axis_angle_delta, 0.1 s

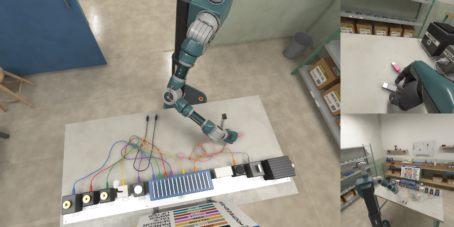R 443 -337 26, -7 40 -91, 98 19 0, 14, tips 15 26 124, 15 68 125, 7 44 74, -10 40 66, -21 39 60. Base. Camera 277 -820 1142, -19 34 -92, 86 51 1

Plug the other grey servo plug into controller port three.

position: 0.2 0.2 -0.8; rotation: -0.09 0.04 0.99 2.0; gripper: 1.4; thumb: 0.1 0.0 0.0; index: 0.0 0.0 0.0; middle: 0.0 0.0 0.0; ring: -0.1 0.0 -0.1; little: 0.0 0.0 0.0
